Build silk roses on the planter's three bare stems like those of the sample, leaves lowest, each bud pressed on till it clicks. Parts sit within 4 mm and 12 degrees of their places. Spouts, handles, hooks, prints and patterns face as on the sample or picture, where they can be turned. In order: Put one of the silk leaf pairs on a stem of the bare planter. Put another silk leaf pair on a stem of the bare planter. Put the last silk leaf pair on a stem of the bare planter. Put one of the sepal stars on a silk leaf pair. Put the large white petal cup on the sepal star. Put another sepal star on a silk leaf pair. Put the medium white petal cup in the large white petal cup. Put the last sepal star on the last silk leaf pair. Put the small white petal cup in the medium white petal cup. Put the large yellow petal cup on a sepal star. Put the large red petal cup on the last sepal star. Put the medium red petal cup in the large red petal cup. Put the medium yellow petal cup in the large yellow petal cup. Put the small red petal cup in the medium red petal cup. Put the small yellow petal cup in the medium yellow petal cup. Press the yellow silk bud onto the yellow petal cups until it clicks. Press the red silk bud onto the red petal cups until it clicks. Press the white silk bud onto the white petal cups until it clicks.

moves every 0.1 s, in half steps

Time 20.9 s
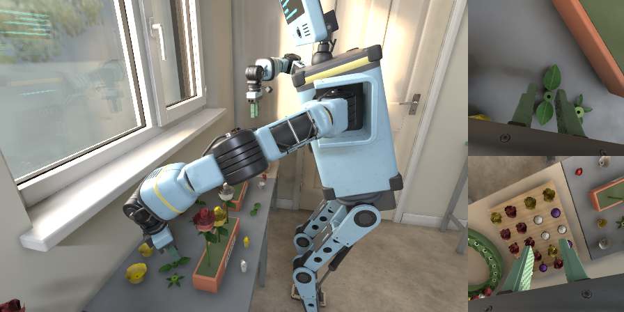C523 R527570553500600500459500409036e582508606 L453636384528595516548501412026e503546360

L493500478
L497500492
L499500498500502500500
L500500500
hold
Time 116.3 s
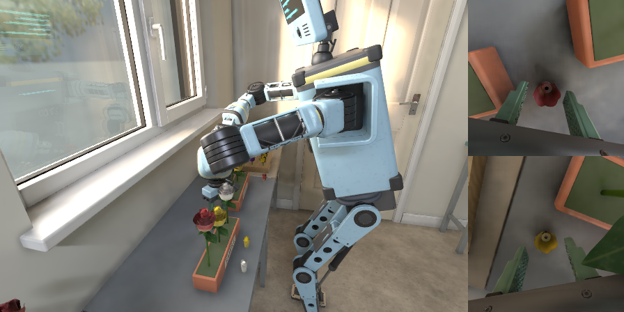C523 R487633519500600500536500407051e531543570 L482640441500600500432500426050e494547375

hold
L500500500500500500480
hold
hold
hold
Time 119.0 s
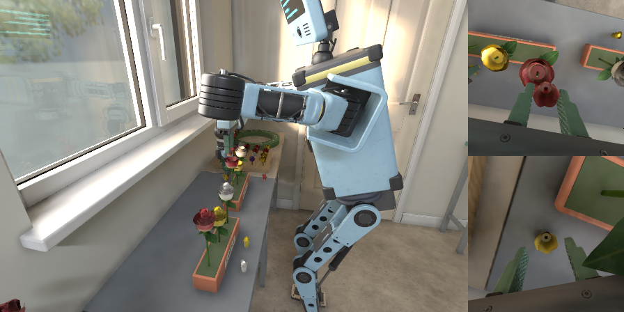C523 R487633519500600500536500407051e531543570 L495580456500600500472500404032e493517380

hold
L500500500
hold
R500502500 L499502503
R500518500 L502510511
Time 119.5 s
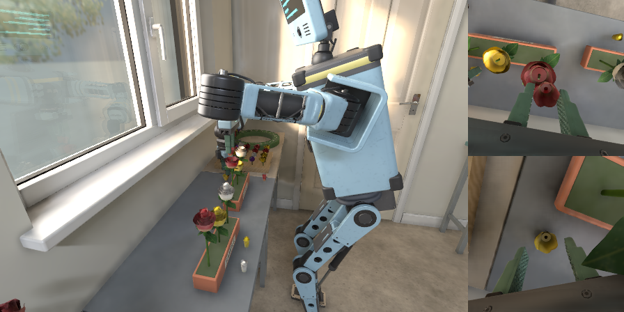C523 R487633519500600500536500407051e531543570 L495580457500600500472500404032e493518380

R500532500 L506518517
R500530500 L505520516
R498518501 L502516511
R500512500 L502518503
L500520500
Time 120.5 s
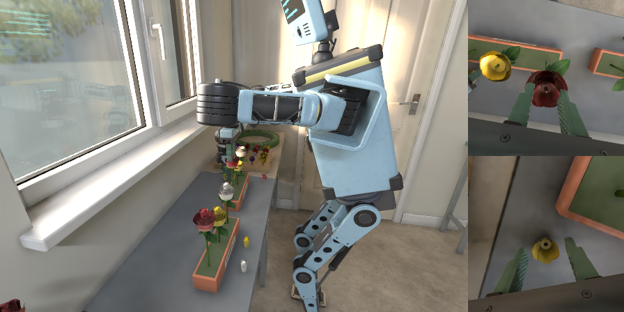C523 R487640519500600500536500407051e531547569 L496590460500600500472500404032e491522384

R500500500500500500479 L500502500500500500514
hold
hold
hold
R500500500500500500497
hold
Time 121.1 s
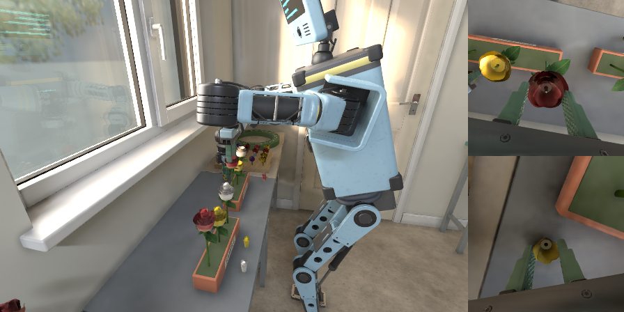C523 R487640519500600500536500407031e531547569 L496590460500600500472500404046e491523384

R498498501500500500496 L500498500
R497486502500502500509 L498478497500502500500e504482495
R492474503500504500500 L496458490500504500500
R485464507500508500500 L490450469501508502500
R476460510500512500500 L480456442502512503500
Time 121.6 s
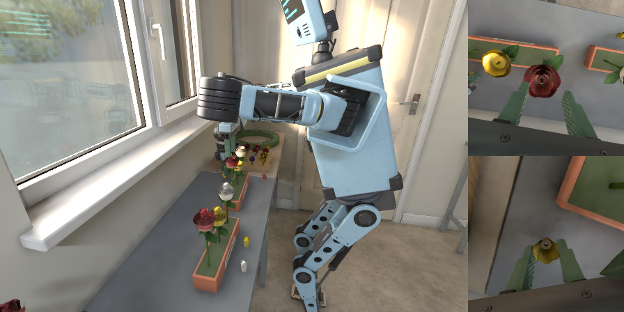C523 R485635520500600500533500406031e531545570 L495583457499600500468500405046e493519380

R468448509500520500500 L474468417502514506500
R469434503500526500500 L473482404503516508497
R480420491500530500500 L477494396503518508500e564514398
R495416477500534500500 L482502396503518508497e574520399
R510420463500536500500 L489510396503520508500e581530407
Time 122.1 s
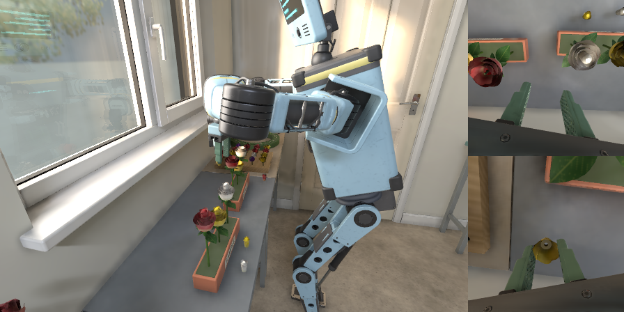C523 R479616519500600500508500400031e530535570 L489578431493600504454501411042e508522354

R520428452500536500500 L494516397503520508500e590536410
R531438445499536498500 L501524396503520508500e600542418
R536442442500536500500 L505528400503520508496
R541450434500536500500 L514538402504520507500
R545460429499536498500e488464465 L520546407504520507500
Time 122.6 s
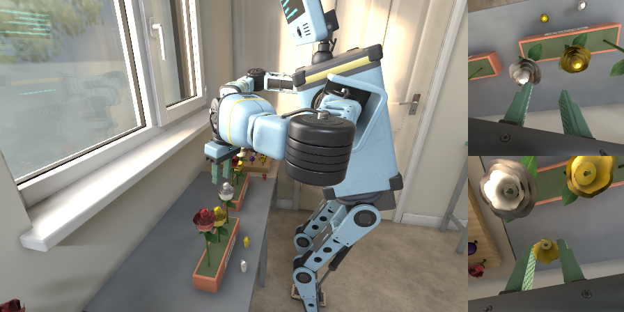C523 R487599504499600500475500403031e528524565 L490585404488599510438501422038e536532332

R550468426499534498500 L528552416504520507500
R553478426500532500500 L535560421504520507500
R546488445500524500500 L539568435505520508500e611526482
R535498466500516500500 L545578451506520506497e596520491
R519502486 L547584473506518506500e573512499
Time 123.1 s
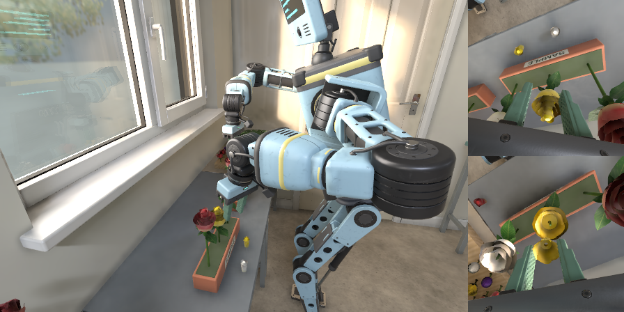C523 R500594487500600500451500413031e526518556 L499603385484597519424500435038e566540325

R507502496499502498500 L547592492506516506500e548502501
L538590519506516506500e507500500
L527584542506514506500e457484499
L516572563505510504500e411476502
R498502501 L506554574507504503500e395488509
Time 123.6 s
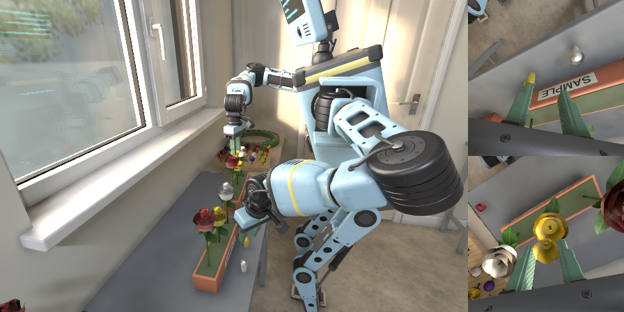C523 R501594487500600500451500413031e526518556 L508626391482595526416499445035e562538326

L500532564e413500512
L497516544503500501500e441504511
L497506521e471502506
hold
L500500500
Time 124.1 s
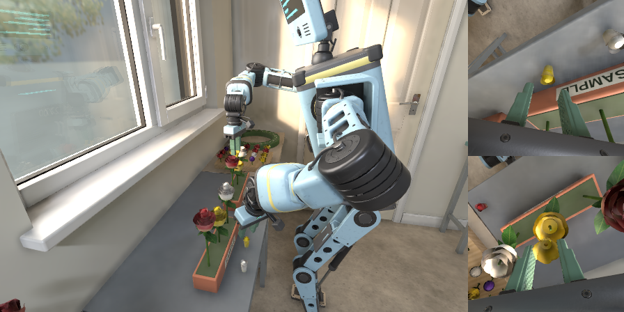C523 R501594487500600500451500413031e526518556 L508631401481594528416500445035e548538328

L500500500
R499502498 L500502500
R502506492 L500520500
R505512485 L503538501
R505514485 L500534500
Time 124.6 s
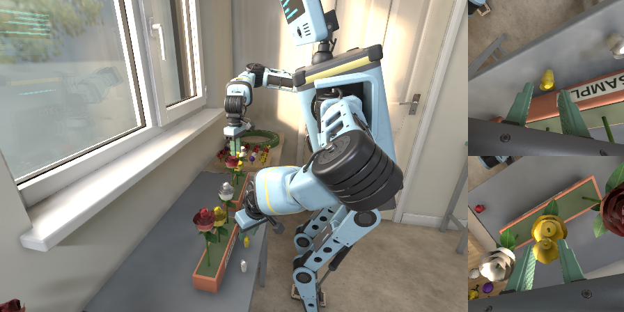C523 R501596485500600500451500413031e525519555 L508635401481594528416500445035e545539329

R504514488 L500520500
R503512493 L500508500
R502510496 L500504500
R502514499 L500504500
R500520500 L500502500
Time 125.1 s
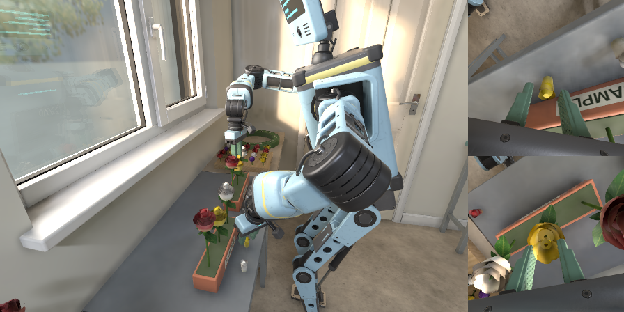C523 R502599483500600500451500413031e524521553 L508638401481594528416500445035e542540330

R500526500
R500526500
R500516500
R500506500
hold
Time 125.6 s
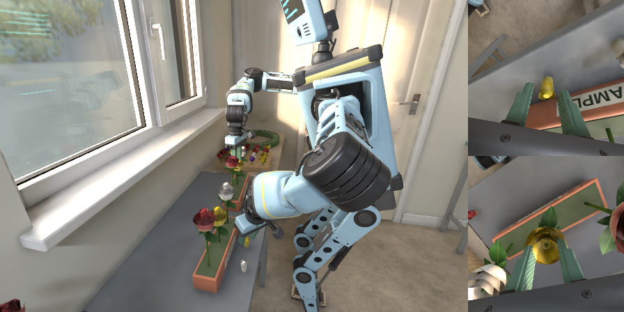C523 R502604483500600500451500413031e524524552 L508638401481594528416500445035e542540330

hold
R500500500500500500515 L500500500500500500477
hold
hold
hold
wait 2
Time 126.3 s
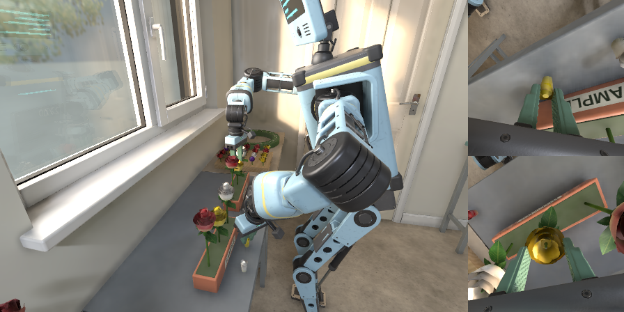C523 R502604483500600500451500413046e524524552 L508638401481594528416500445018e543540330

R503494501 L501488497503500501490
R505482504 L497466492
R520474513501502502500 L494444480504504502500
R546478528502502503500e507486512 L492430460509508506500e589468480
R568488545503504505496e520470547 L485418450513510509500e601460484
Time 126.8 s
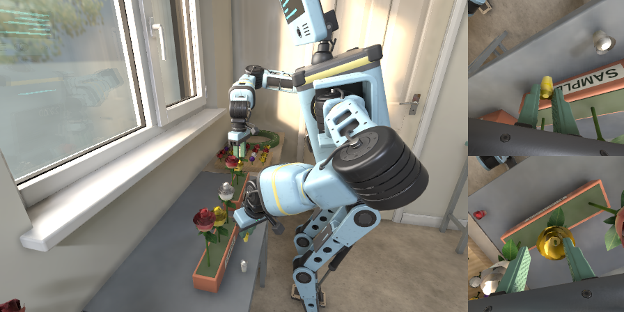C523 R507600486499600501450500413046e525521556 L507627397480592533415500448017e556536326

R582500559503508508500 L481412451513514509500e590464493
R582518567505510508496 L474406467511514507500e570480499
R574540565507510507500 L468402490508514505500e538494500
R560566562507512507500 L463406516504512502500
R540580555505512508500 L461412539502510499500
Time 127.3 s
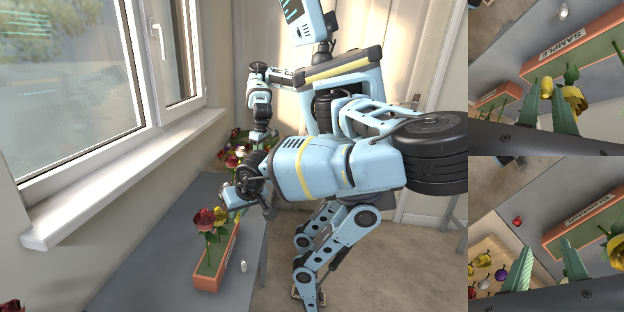C523 R527608503491599506442500418038e531519568 L499602391480588543409499458017e571531325

R533590552507508507500 L462420557498508497500
R534590547507506507500 L464426567494504499500
R532578536506506506497 L467434575493502497500
R525558525 L470440580493502497500
R513534513 L475446584492502495500
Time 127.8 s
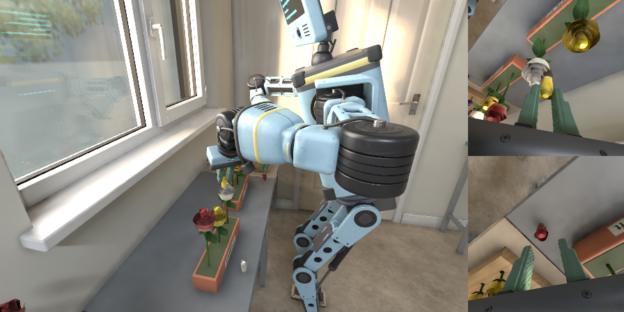C523 R535629514486598511437500422035e531535572 L491582409484591539407500462017e548533328

R506514506 L483450589491500496500
L495460593488500496500e380494554
L509472596487500494500
L518484600487496494500
L524494603492488495500
